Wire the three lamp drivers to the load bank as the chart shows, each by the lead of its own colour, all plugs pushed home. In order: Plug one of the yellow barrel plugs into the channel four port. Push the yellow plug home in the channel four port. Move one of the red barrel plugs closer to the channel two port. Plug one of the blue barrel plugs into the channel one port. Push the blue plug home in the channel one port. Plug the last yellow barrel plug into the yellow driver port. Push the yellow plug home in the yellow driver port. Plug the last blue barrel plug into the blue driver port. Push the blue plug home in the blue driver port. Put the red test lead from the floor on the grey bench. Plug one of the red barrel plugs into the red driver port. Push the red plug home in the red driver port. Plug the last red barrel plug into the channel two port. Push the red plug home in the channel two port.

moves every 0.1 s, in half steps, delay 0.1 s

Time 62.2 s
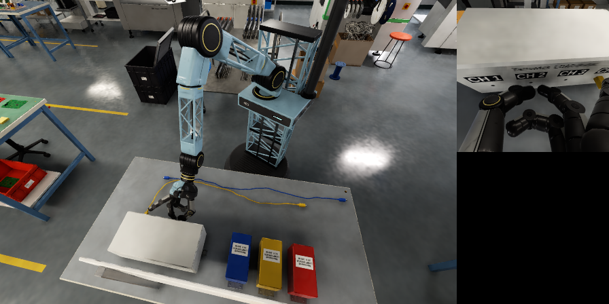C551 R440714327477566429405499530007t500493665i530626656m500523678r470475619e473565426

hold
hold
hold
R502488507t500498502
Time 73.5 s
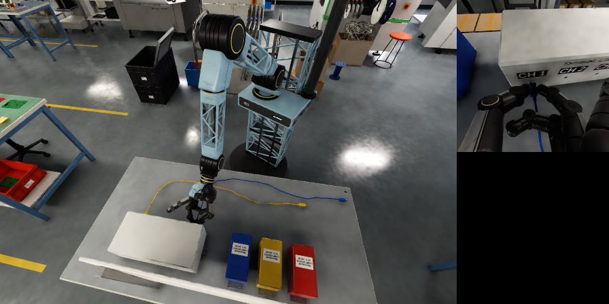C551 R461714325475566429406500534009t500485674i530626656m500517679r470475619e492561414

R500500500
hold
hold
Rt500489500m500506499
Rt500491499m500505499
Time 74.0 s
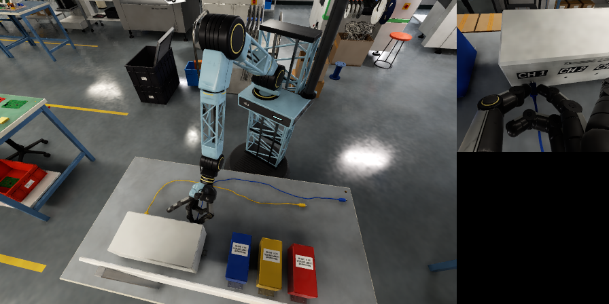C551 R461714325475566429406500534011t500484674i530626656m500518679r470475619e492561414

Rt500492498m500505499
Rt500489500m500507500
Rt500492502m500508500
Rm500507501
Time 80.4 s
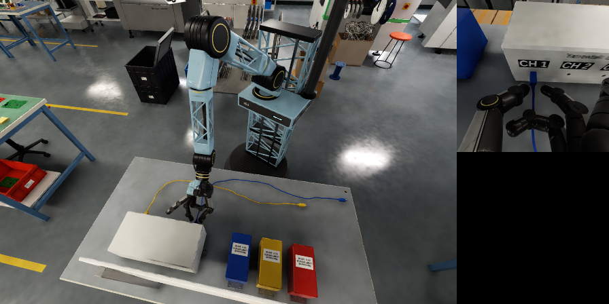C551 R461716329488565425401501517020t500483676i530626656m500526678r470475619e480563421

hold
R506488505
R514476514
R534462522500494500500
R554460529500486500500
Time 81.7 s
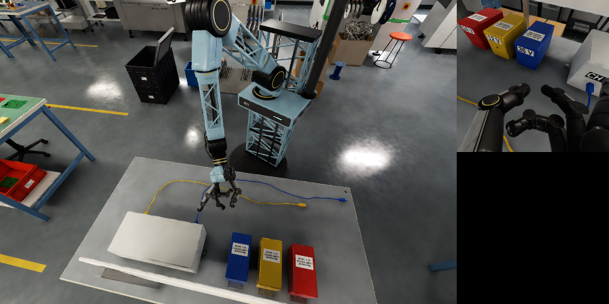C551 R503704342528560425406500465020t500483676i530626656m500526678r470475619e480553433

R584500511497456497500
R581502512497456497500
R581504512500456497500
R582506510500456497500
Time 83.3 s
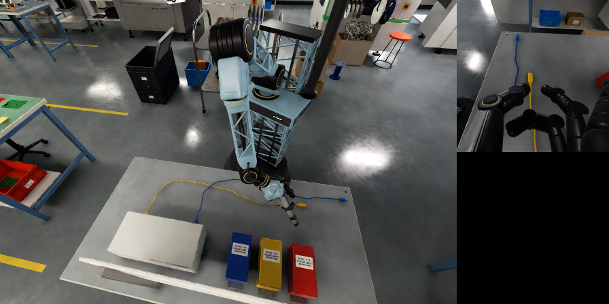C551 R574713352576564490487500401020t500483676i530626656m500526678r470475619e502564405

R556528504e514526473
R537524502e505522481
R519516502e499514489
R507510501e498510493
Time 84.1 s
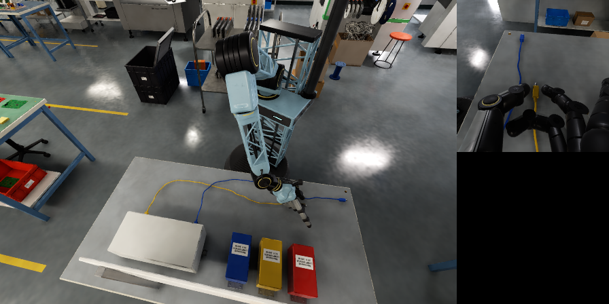C551 R584719352576564492489500401020t500483676i530626656m500526678r470475619e504569400

hold
R501510498
R504518498
R505524497500502500500
R504520498
R501516498
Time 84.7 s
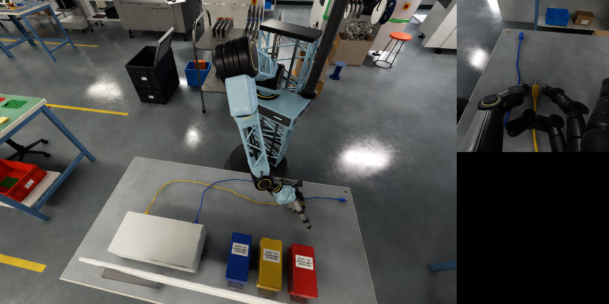C551 R584722352576564491488501401020t500483676i530626656m500526678r470475619e503573398

R500514500
R500512500
hold
R500502500
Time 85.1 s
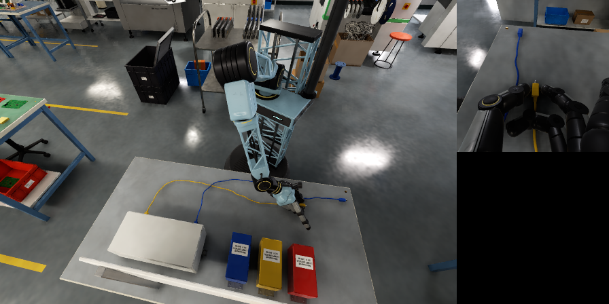C551 R584725352576564491488500401020t500483676i530626656m500526678r470475619e503575396

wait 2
Rm500493500
hold
Rm500492500
Rm500492499
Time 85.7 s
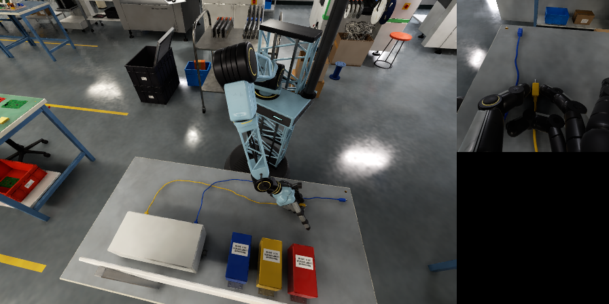C551 R584725352576564491488501401014t500483676i530626656m500521678r470475619e503575396

Rm500491498
Rm500490497
Rt500501500
hold
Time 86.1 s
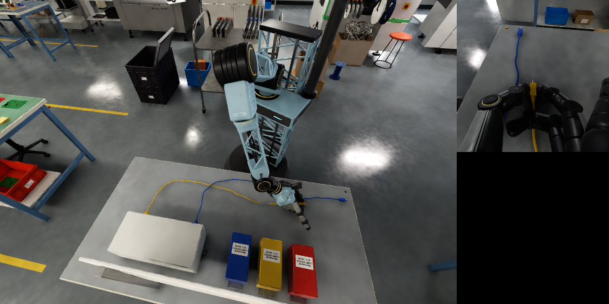C551 R584725352576564491488501401010t500483676i530626656m500516678r470475619e503575396

hold
R500494497t500502500
R499484494t500503500
R496470492500508500500t500504499e495478519
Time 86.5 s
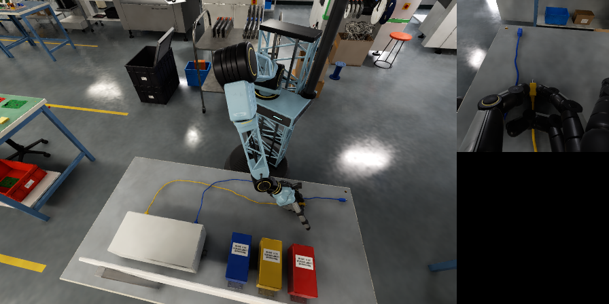C551 R584724351576564491488500401010t500482677i530626656m500515678r470475619e503574397

R493462489500516500500t500506498e479472529
R487456487500524497500t500507497e464472538
R483454483498530496500t500508496
R480458484498536496500t500508496
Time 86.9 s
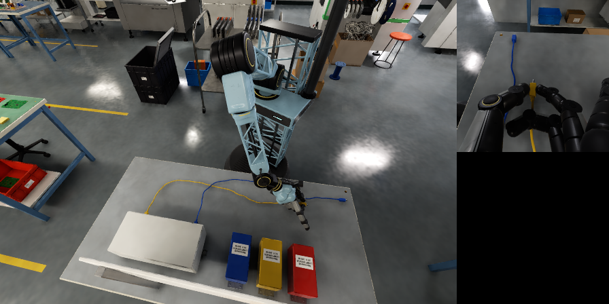C551 R583716349575564482476501403009t500483676i530626656m500516678r470475619e498568404

R475460483498538496500t500508496
R474468484498538496500e435500545
R474476487498534496500e458496533
R473482489498534496500e513474513
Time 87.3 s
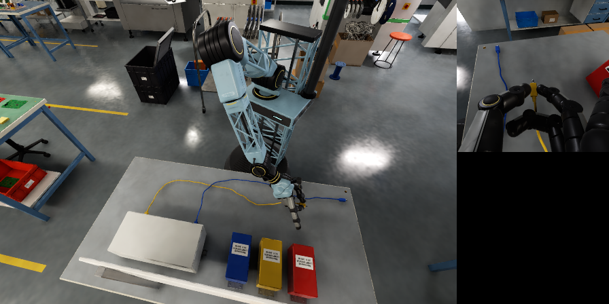C551 R578709345569562463452501412009t500485675i530626656m500517678r470475619e487566412

R471484484497536497500e554456500
R470486480497540497500e562458496
R464488484497542497500e558466495
R464490484497542500500
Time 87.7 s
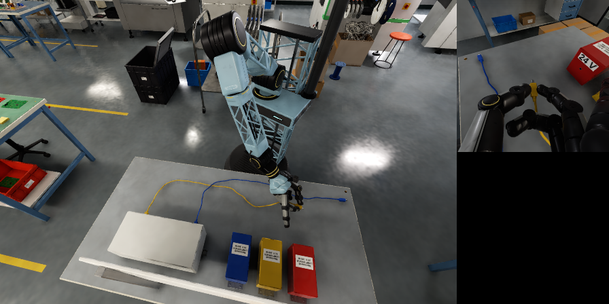C551 R572706341559560446432501427009t500485675i530626656m500517678r470475619e497559412

R467494484499542502500
R467498484499542502500
R465498482499542502500
R468500482500542503500
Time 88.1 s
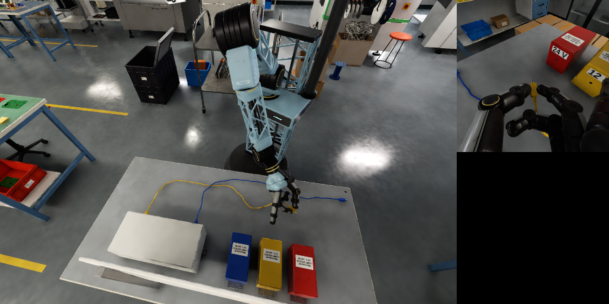C551 R564705337540559430413501452009t500485675i530626656m500517678r470475619e507555410

R468502479502542501500
R468504479502542501500
R466504478503542503500
R468504476503542503500
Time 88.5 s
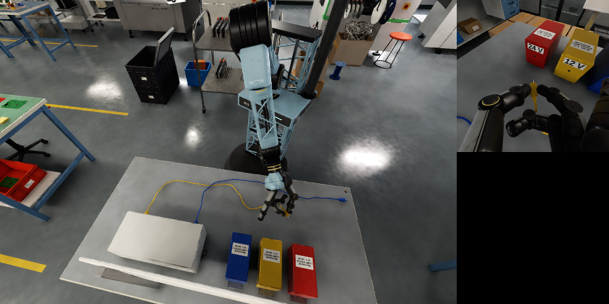C551 R558706333521560423403502474009t500485675i530626656m500517678r470475619e517553408

R466508475505542504500
R464512471506542502500
R467514465504542501500
R468518461504540501500e559512475
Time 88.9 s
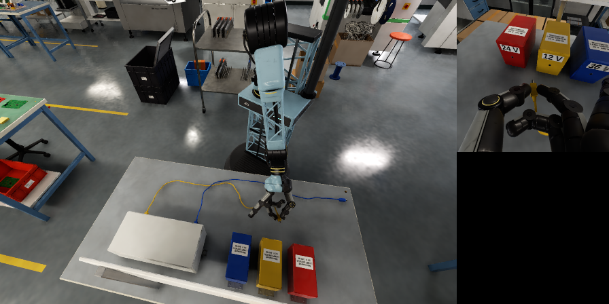C551 R550708328499563423400501502009t500485675i530626656m500517678r470475619e527553404

R470522458504534501500e553516473
R476522460504524501500e537520476
R484520466e516520480
R490516474
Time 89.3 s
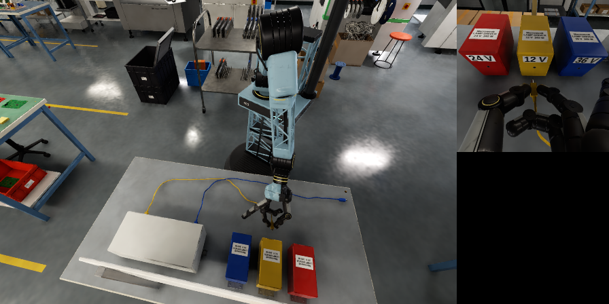C551 R544712320484566426402501522009t500485675i530626656m500518678r470475619e534557400

R497508482
R499504492
hold
R500500500
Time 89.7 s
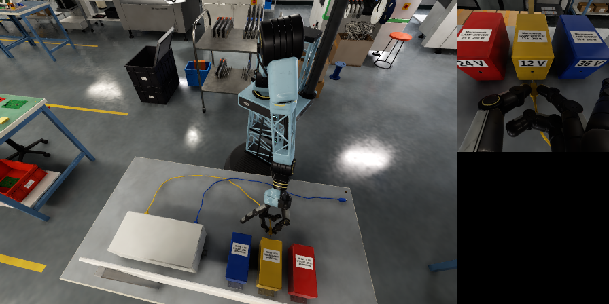C551 R543714317483566427403500522009t500485675i530626656m500518678r470475619e534559399

hold
hold
R500500500
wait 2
R499500492500504500500
R501498483500508500500
R502498478500510500500
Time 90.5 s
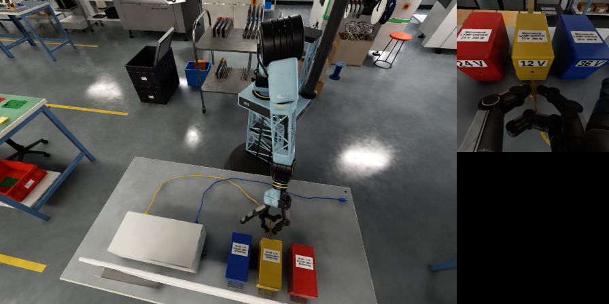C551 R543714316482566427403500525009t500485674i530626656m500518678r470475619e535559398

R501498480500508500500
R500498484500506500500
R497500487
R499498489
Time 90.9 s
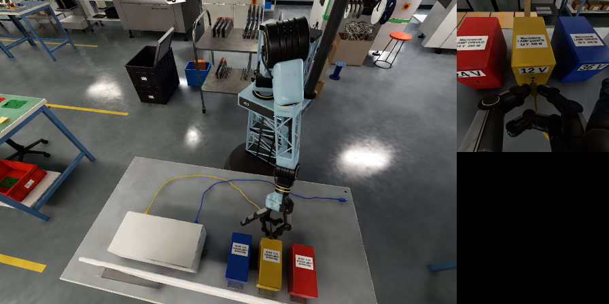C551 R543714312478566428404501529009t500485674i530626656m500518678r470475619e538560397

R498500490
R498500490
R499500492
hold
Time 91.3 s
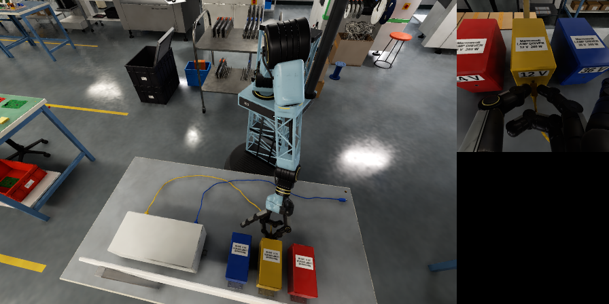C551 R543714311478566428404500529009t500486674i530626656m500518678r470475619e538560397

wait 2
R500500500
hold
R500500500
hold
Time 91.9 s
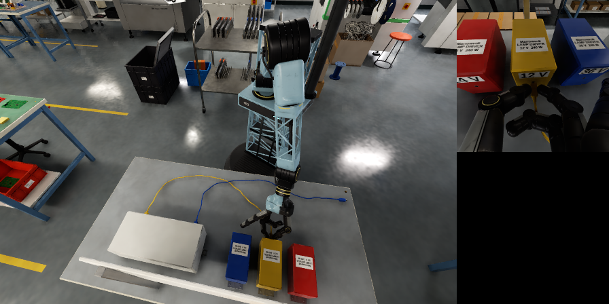C551 R543714311478566428404500529009t500486674i530626656m500518678r470475619e538560397

hold
Rt500491499m500505499
Rt500493497
Rt500493497m500505499
Rt500488500m500507500
Rt500490503m500509501
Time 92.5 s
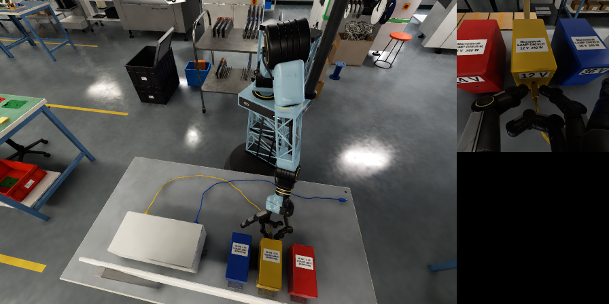C551 R543714310478566428404500529027t500475672i530626656m500525677r470475619e538560397

Rt500492504m500507501
hold
Rm500501500
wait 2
R500506513500492500500
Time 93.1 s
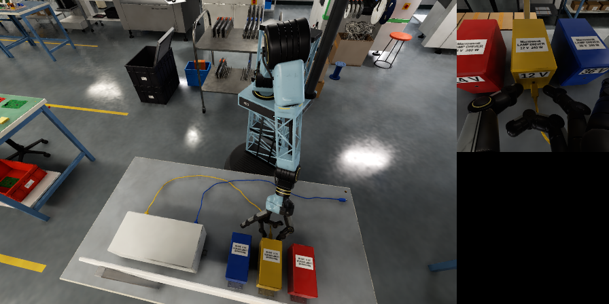C551 R543714311478566428404500529038t500469676i530626656m500530678r470475619e538560397

R500512526500484500500
R496514533500482500500
R499512527498484499500
R502508517498490499500
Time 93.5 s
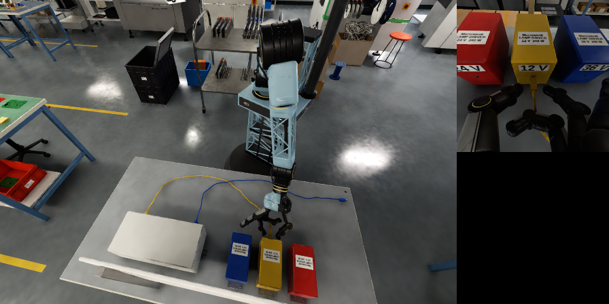C551 R543716315485566426402500520038t500469676i530626656m500530678r470475619e531561397

hold
hold
hold
Rt500512502m500493502
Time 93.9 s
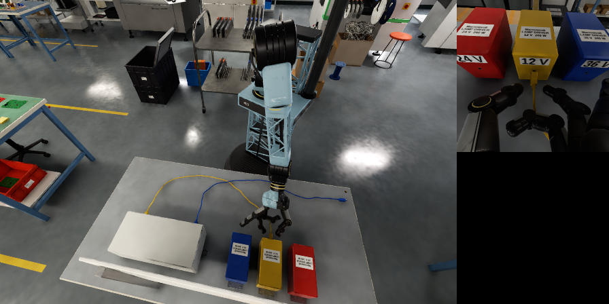C551 R543717316488565425401501517038t500469676i530626656m500530678r470475619e530561397

hold
Rt500514500m500493501
Rt500511499m500490500
Rm500490499
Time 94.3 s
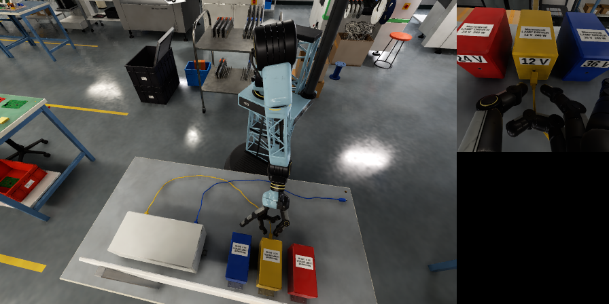C551 R543717316488565425401501517018t500481677i530626656m500523680r470475619e530561397

Rm500489498
hold
Rm500495499
Rt500502499m500493498
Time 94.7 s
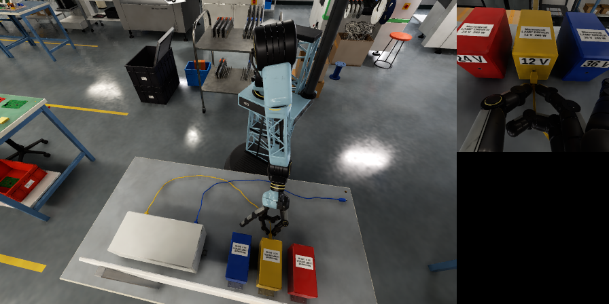C551 R543717316488565425401501517004t500486676i530626656m500514679r470475619e530561397

Rm500490497
Rt500504498m500488496
Rt500505498m500487496
Rt500506497m500487494
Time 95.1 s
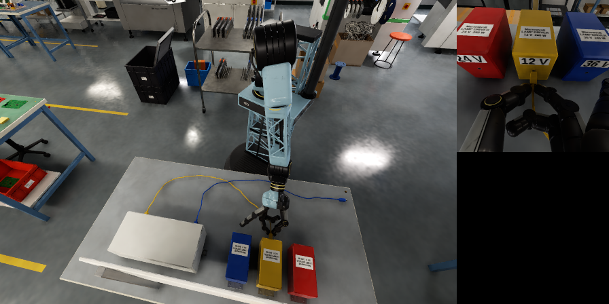C551 R543717316488565425401501517002t500486676i530626656m500511679r470475619e530561397

R500498500t500508497
R497496497
R497496495
R495496491
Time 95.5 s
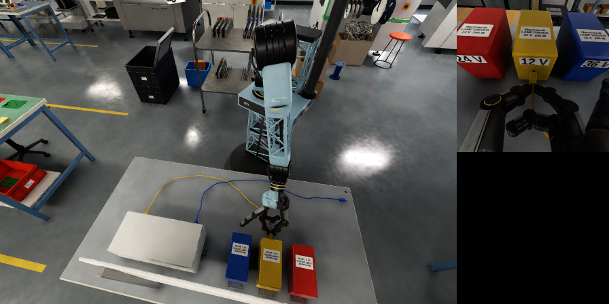C551 R543716316488565425401501517001t500486676i530626656m500511678r470475619e530561397

R496498486
R495498481t500501500m500499500
R495500478t500502500m500499499
R496498476t500503500m500498499
